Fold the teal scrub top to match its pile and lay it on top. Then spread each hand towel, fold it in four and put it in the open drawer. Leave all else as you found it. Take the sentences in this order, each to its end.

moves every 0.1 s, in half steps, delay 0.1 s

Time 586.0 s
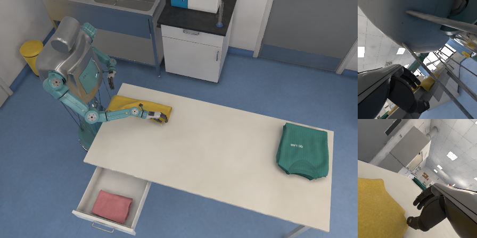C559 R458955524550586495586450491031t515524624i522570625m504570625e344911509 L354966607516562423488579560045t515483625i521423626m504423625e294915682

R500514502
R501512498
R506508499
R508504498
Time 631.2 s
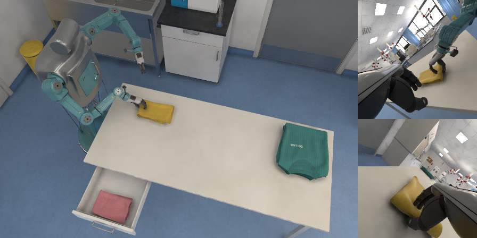C559 R417959557530595492592469476031t515524624i521570625m504570626e328924513 L418925614513594468465534587030t515475624i521430625m504430625e364875708

R505502497497500488500t500504500i500496500m500494500
R505504497497500486500t500504500i500494500m500494500
R506504499496500484500t500505500i500494500m500494500
R504504499496500482500i500494500m500493499
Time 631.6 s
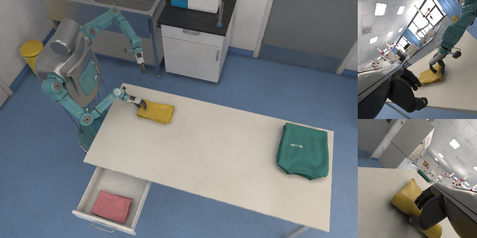C559 R418959556539592490589460477023t515527625i521565626m504565626e327925513 L418925614513594468465534587030t515475624i521430625m504430625e364875708

R504506499494500481500t500505500i500493499m500493499
R503508497493500479500t500501500i500492499m500492499
R501508498495500479500i500492499m500495499
R501510498495500477500i500493500m500499499
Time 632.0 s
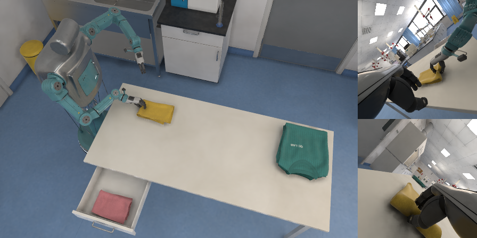C559 R419958556552584487582446479017t515527625i521559626m504560627e324926513 L418925614513594468465534587030t515475624i521430625m504430625e364875708

R503512497493500479500i500493500
R503512497495500487500i500492499
Rt499499500i500490498
Rt500507498i499491496m500496498
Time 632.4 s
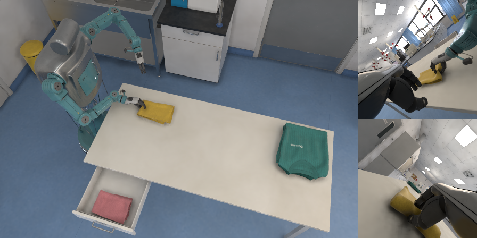C559 R419958556561578485576438481014t516529624i522555627m504561626e323927513 L418925614513594468465534587030t515475624i521430625m504430625e364875708

Rt501521494i498483493m501491497
Rt503532487i497477488m501488494
Rt503533485i498475487m501488494
Rt503532486i497474487m500489495
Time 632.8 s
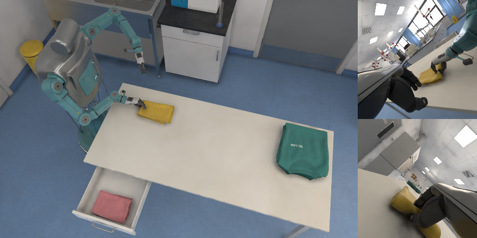C559 R420959556560578485576438481008t516532624i522554626m505557625e323927513 L418925614513594468465534587030t515475624i521430625m504430625e364875708

Rt503532486
R502504500i497473487m500489495
R502496500t503533485m501488495
R502484500i496472487
R502474500t503534485
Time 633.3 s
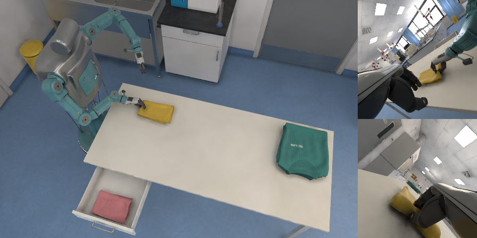C559 R420958556560578485576438481007t516532624i522553626m505555625e323927513 L418925614513594468465534587030t515475624i521430625m504430625e364875708

R502468500i496472486m500488494
R504464499t503536484e510492490
R503460497
R504458499 L500502500
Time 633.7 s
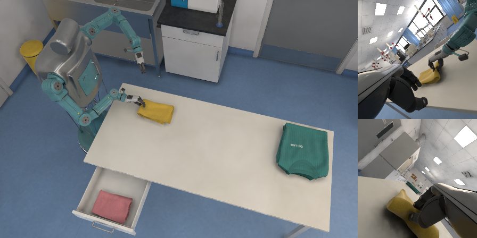C559 R420951556560578485576438481006t516531624i522551626m505554625e324926512 L418925614513594468465534587030t515475624i521430625m504430625e364875708

R504458499500500502500
R508454498
R510450498500500502500
R512444497501500504500
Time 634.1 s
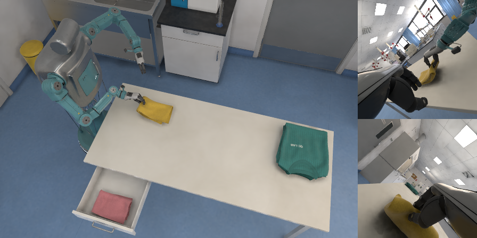C559 R422941555559579485577439481006t516531624i522551626m505554625e327925511 L418925614513594468465534587030t515475624i521430625m504430625e364875708

R513440495501500504500e528484496
R513438495501500504500e532482495
R515436493501500504500e532482497
R517436494501500506500e533482501
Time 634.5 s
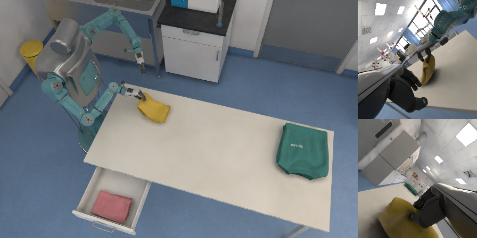C559 R424928554556581486579442480006t516531624i522551626m505554625e333921510 L418925614513594468465534587030t515475624i521430625m504430625e364875708

R519438494e533480503
R517440494501500504500e534478504
R516440490501502504500
R518440488501502504500
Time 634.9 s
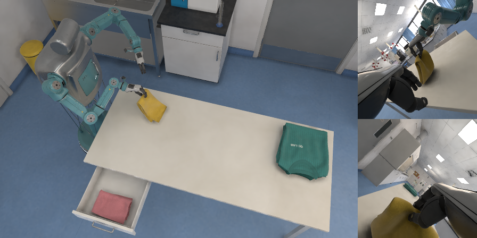C559 R428915553554583486581445479006t516531624i522551626m505554625e340917511 L418925614513594468465534587030t515475624i521430625m504430625e364875708

R519440485
R519442483500500502500
R518444481501502504500
R516448480501502504500e530470495
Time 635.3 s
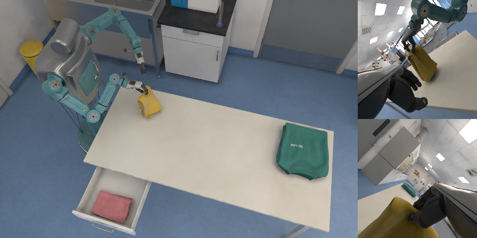C559 R431905550552584486582446479006t516531624i522551626m505554625e345913511 L418925614513594469465534587030t515475624i521430625m504430625e364875708

R515454478e526470490
R514460472500502502500
R511464467
R507468459t504537483
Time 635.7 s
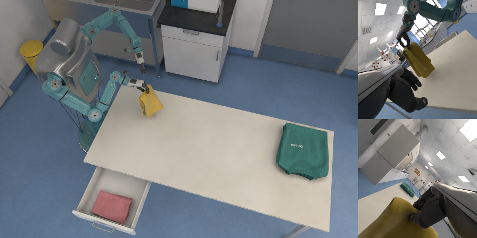C559 R435894543550586486582448477006t516531624i522551626m505553624e351906509 L418925614513594468465534587030t515475624i521430625m504430625e364875708

R506470454e506472455
R504472448e504468446
R503474442500502500500e497476453
R501480442e489494470
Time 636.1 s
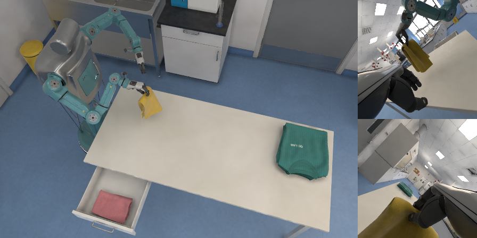C559 R436889533550586486582448477006t516531624i522551626m505553624e351901500 L418925614513594468465534587030t515475624i521430625m504430625e364875708

R500486445e486502476
R498492447
R496494448
R495494450500502498500
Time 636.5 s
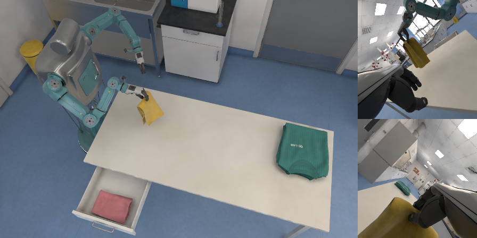C559 R435887523550586486582448476006t516531624i522551626m505553624e349902496 L418925614513594468465534587030t515475624i521430625m504430625e364875708

R495496452
R495498452
R495498452
R495498452
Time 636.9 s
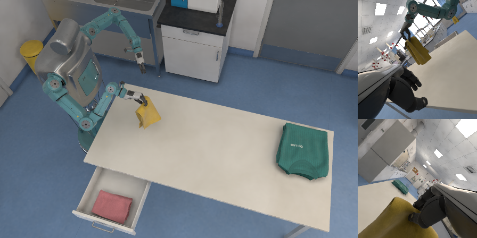C559 R434886511550585485582448476006t516531624i522551626m505553624e343901488 L418925614513594468465534587030t515475624i521430625m504430625e364875708

R495498452500500498500
R493498452
R493498450
R491500453
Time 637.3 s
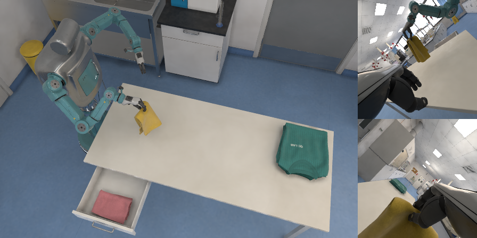C559 R433885502551585485581447476006t516531624i522551626m505553625e340901484 L418925614513594468465534587030t515475624i521430625m504430625e364875708

R491500453e474492469
R494498466
R498498484
hold
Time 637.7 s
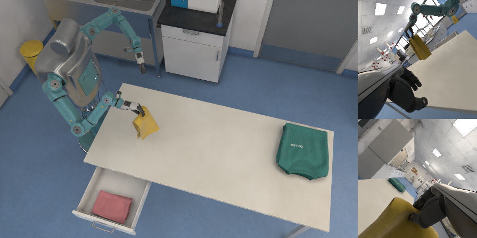C559 R432885494551585485581447476006t516531624i522551626m505553625e335900478 L418925614513594468465534587030t515475624i521430625m504430625e364875708

hold
hold
hold
hold
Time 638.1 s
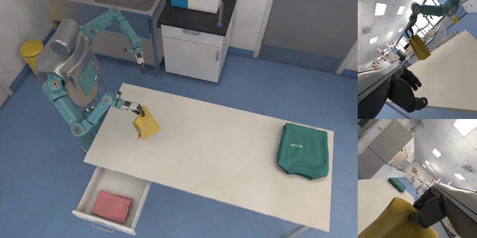C559 R432885494551585485581447476006t516531624i522551626m505553625e335900478 L418925614513594469465534587030t515475624i521430625m504430625e364875708

hold
hold
hold
hold
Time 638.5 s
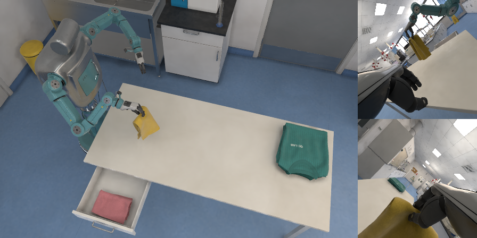C559 R432885494551585485581447476006t516531624i522551626m505553625e335900478 L418925614513594469465534587030t515475624i521430625m504430625e364875708

hold
hold
hold
hold
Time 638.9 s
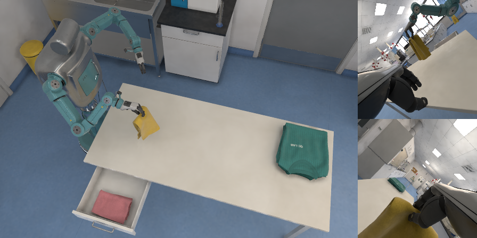C559 R432885494551585485581447476006t516531624i522551626m505553625e335900478 L418925614513594468465534587030t515475624i521430625m504430625e364875708

hold
hold
hold
hold
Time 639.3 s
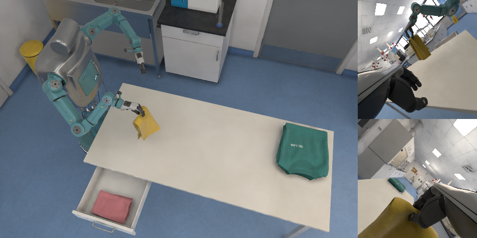C559 R432885494551585485581447476006t516531624i522551626m505553625e335900478 L418925614513594468465534587030t515475624i521430625m504430625e364875708

hold
hold
hold
hold
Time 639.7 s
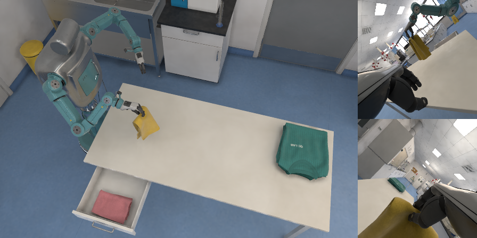C559 R432885494551585485581447476006t516531624i522551626m505553625e335900478 L418925614513594468465534587030t515475624i521430625m504430625e364875708

hold
B499497500
B499490500
B500481500
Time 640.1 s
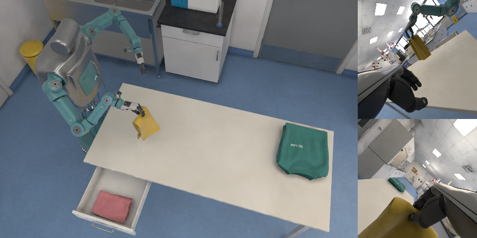C559 R431885493551585485581447476006t516531624i522551626m505553625e334900477 L417925613513594468465534587030t515475624i521430625m504430625e363875706

B500472500
B500464500
B500457500
B500450500
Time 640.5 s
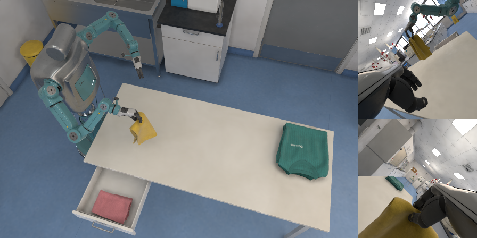C559 R428885481551585485581447476006t516531624i522551626m505553625e332900467 L414925601513594468465534587030t515475624i521430625m504430625e360875697

B499445501
B499440501
B499436500
B500433500
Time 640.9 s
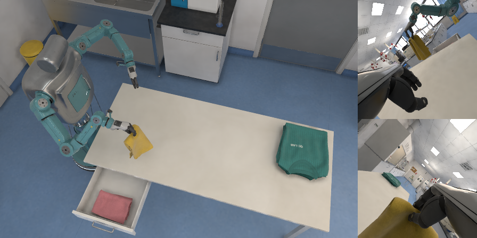C559 R419885453551585485581447476006t516531624i522551626m505553624e323900438 L405925574513594468465534587030t515475624i521430625m504430625e351875667

B500431500
B500431500
B499431501
B499432501
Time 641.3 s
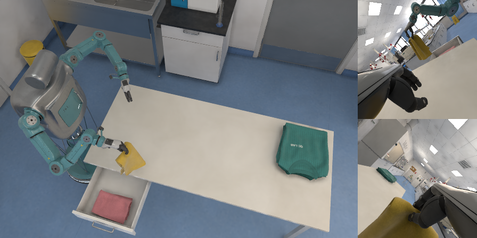C559 R412885428551585485581447476006t516531624i522551626m505553624e316900416 L398925548513594469465534587030t515475624i521430625m504430625e345875645

B499435500
B500439500
B500443500
B500448500
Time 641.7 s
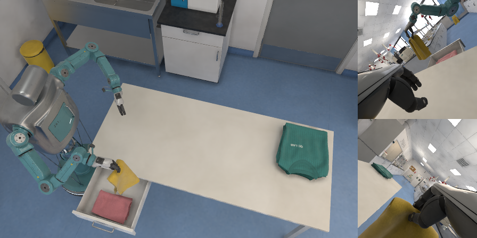C559 R403885398551585485581447476006t516531624i522551626m505553624e306900382 L389925518513594469465534587030t515475624i521430625m504430625e334875612

B499454500
B499461501
B500469501
B500477500
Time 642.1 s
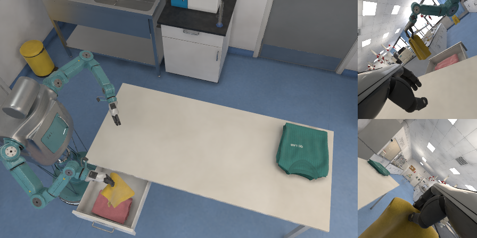C559 R398885381551585486581447476006t516531624i522551626m505553624e301900365 L383925501513594469465534587030t515475624i521430625m504430625e329875595

B500486500
B500494500
hold
hold
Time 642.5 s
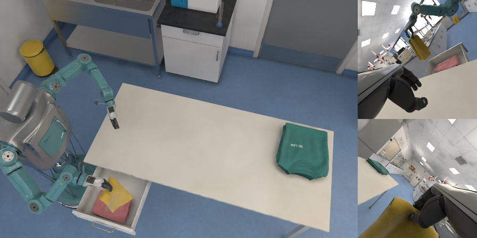C559 R397885378551585485582447476006t516531624i522551626m505553625e300900362 L382925498513594469465534587030t515475624i521430625m504430625e328875591

hold
hold
hold
hold
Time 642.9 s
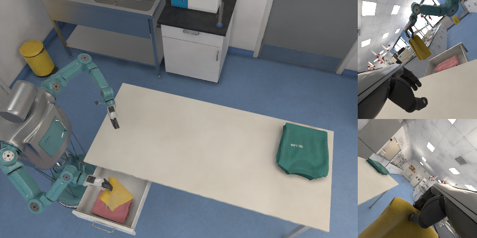C559 R397885378551585485581447476006t516531624i522551626m505553624e300900362 L382925498513594469465534587030t515475624i521430625m504430625e328875591

hold
hold
hold
hold
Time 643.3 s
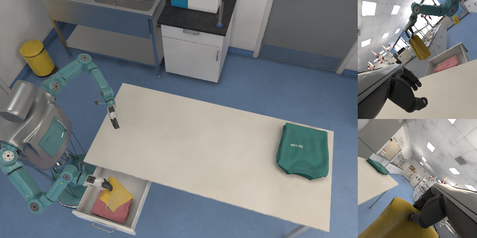C559 R397885378551585485582447476006t516531624i522551626m505553625e300900362 L382925498513594469465534587030t515475624i521430625m504430625e328875591

hold
hold
hold
hold
